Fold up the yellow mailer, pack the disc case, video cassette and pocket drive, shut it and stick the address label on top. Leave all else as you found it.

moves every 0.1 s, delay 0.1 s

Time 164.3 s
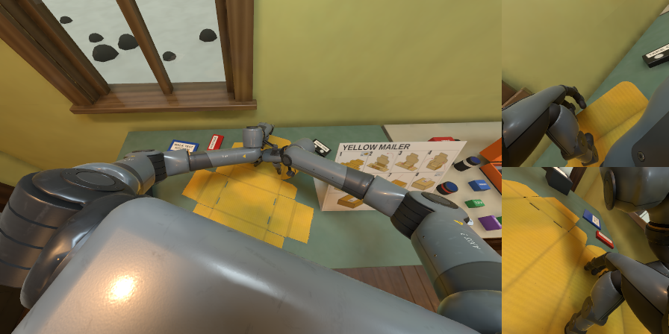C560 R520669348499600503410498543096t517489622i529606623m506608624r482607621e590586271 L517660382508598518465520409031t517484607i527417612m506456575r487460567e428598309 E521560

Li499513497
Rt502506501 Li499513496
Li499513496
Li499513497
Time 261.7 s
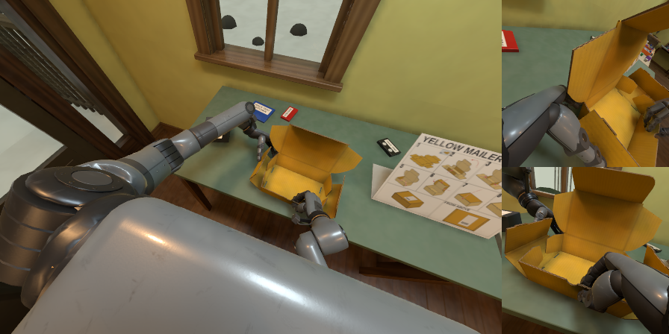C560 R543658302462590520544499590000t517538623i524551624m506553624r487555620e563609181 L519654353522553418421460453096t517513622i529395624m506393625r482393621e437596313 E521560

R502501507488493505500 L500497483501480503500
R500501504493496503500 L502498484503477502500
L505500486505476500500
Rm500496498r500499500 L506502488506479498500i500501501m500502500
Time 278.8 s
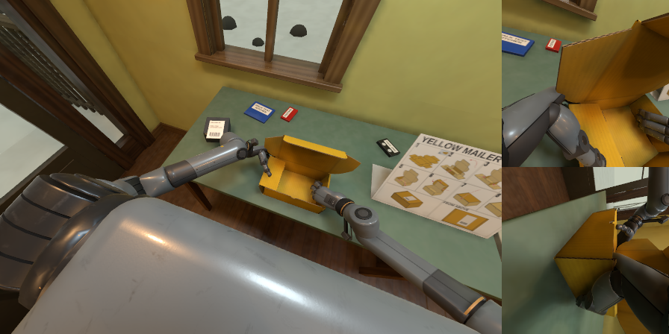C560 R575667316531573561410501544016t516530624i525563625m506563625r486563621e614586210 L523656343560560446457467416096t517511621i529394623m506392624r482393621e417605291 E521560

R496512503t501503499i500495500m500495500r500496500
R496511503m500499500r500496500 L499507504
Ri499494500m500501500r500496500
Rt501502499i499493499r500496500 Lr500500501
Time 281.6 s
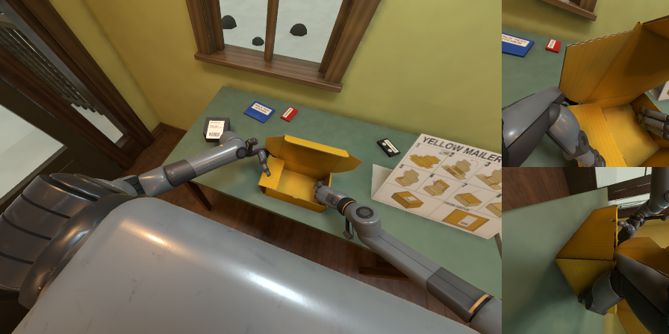C560 R577667316533573560411503546003t515535622i524554623m506556622r486558620e615584210 L523656343559560446457467416096t516512621i529394623m506392624r482393621e416604290 E521560

R487500500 L500505501
R488499501
R488498501 Lt495495500
L499505501t495495501
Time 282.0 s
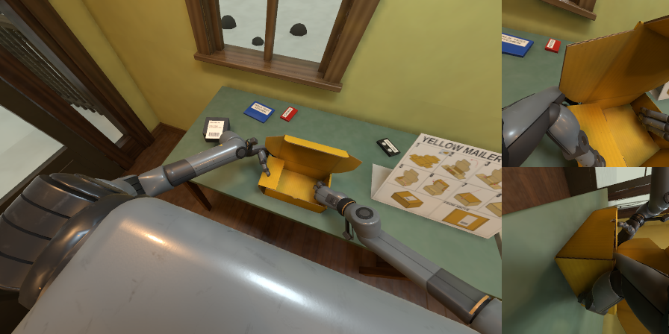C560 R577667315533573560411503545003t515535623i524554623m506556622r487557620e615584210 L522656343559560446457467416096t516512621i529394623m506392624r482393621e416604290 E521560

hold
hold
hold
Lt496493501
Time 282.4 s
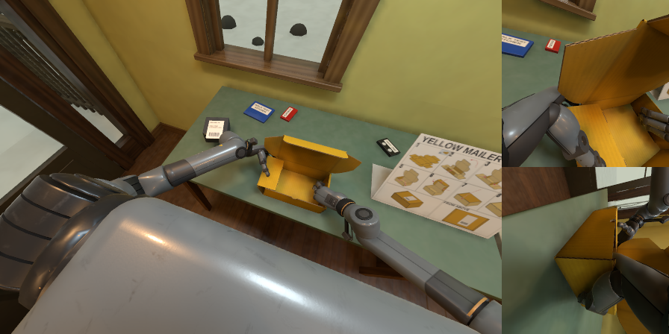C560 R576666315533572561411502545003t515535623i524554623m506556622r487557620e614585209 L522656343559560446457467416096t515514621i529394623m506392624r482393621e416604290 E521560

Lt497493501
R491501501
R491503501
R491506501
R491509501
R491510501 Lt497495501
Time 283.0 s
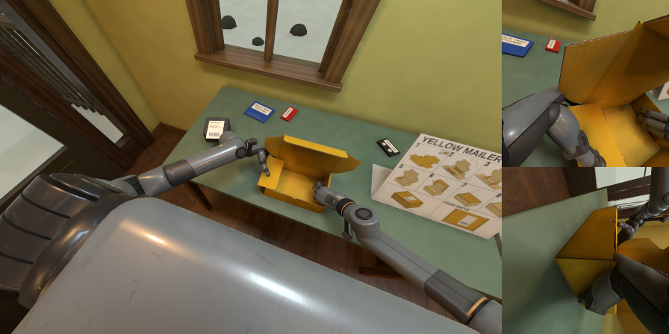C560 R576667316533573561411502546003t515535623i524554623m506556622r487557620e614585210 L522656343559560446456467416096t516512621i529394623m506392624r482393621e416604291 E521560

R491512502 L501506502
R490513502 Lt497496501
R490514501
R490515501 L502507502
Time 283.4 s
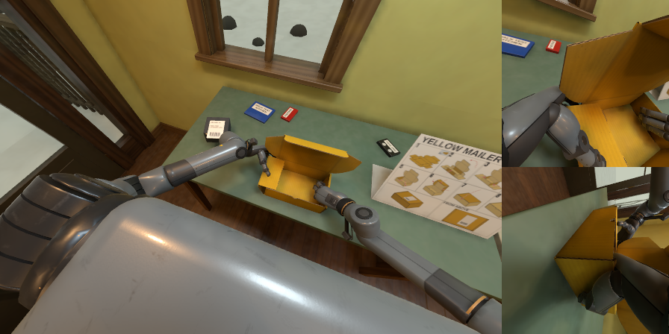C560 R577667316533573560411502546003t515535622i524554623m506556622r486557620e615585211 L523656343559560446456468416096t517512621i529394623m506392624r482393621e417604291 E521560

R490516501
R490517501
hold
R489517500 L503507502
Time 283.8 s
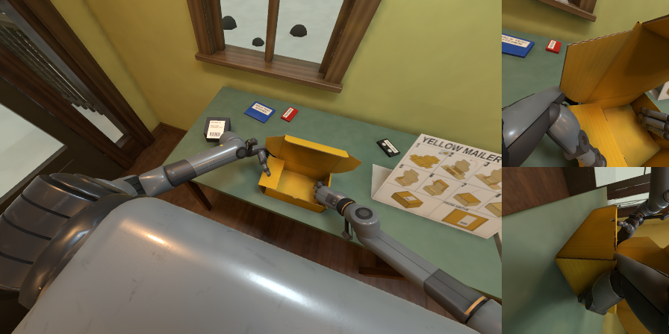C560 R578667317534572560412502547003t515536622i524554623m506556622r486558620e615586210 L523656344559560446456468416096t518511622i529394623m506392624r482393621e417604291 E521560

L502507502
hold
R489519500
R488517500t504526489i499487494m500494498r500497499 Lt495496500
R485511497t501506498i500497499m500499500r500499500
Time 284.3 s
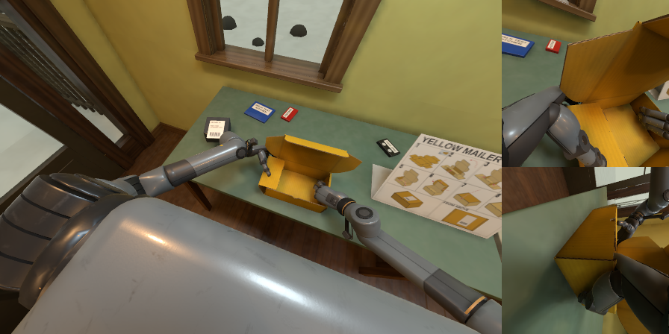C560 R578667317533573560412502547003t515536622i524554623m506556622r486558620e615586210 L523656344559560446456468416096t518511622i529394623m506392624r482393621e417604291 E521560

R482505495t500499500i500501500m500501500r500501500
R481503495t500499500i500501500r500501500
R484502499t501500500i500502500m500503500r500503500 Lt494494501
R487500501t501501499i500503500m500503500r500503500
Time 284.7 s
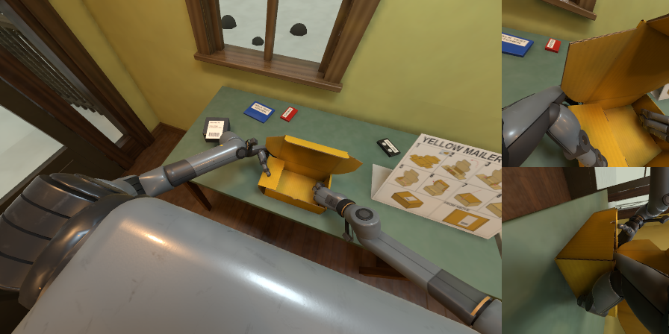C560 R575667314532573560411503545009t514530623i524555623m506557623r486559621e615584209 L522657343559560446456467416096t518513621i529394623m506392624r482393621e416604290 E521560

Rt502498499i501508501m500508501r499507500 Lt494494501
R491500502i501509501
R493501502503500499500t502500500
Rt502502500i500504500m500502501 L499507500t495494501
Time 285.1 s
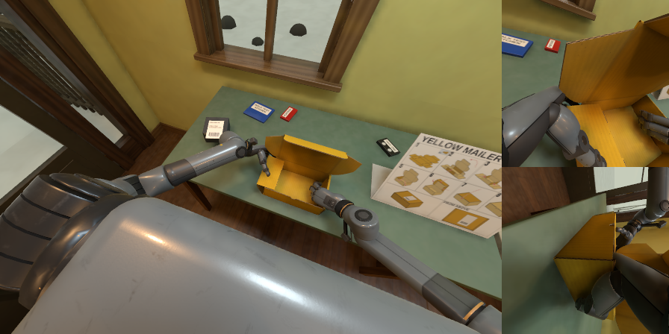C560 R573666314530572563410501543022t516525623i525562624m506564623r486565621e612587207 L522656343559560446456467416096t517513621i529394623m506392624r482393621e416604291 E521560

Ri500502500 L499506500
Rt501504500 L500506500
Rt501502500i500501500
Rt501508499i500497500m500499500r500495500
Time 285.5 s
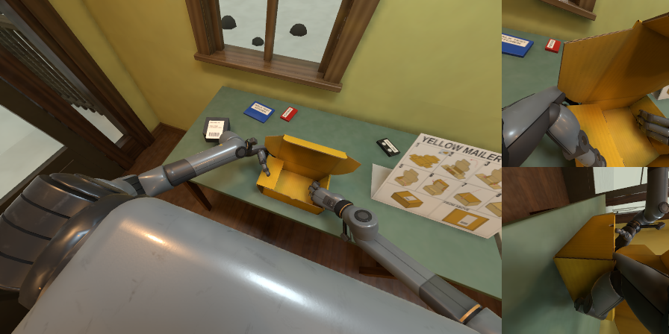C560 R573666315529571564409500542026t517524623i525567624m506566624r486566621e611588206 L522656343559560446456467416096t517512621i529394623m506392624r482393621e416604291 E521560

Rt501515497i499493499m500497499
R497505501t502527492i499486496m500493498
R496507501t504539483i498481492m500490496
R496510501t505540481i499483492m500491496 Lt496495500
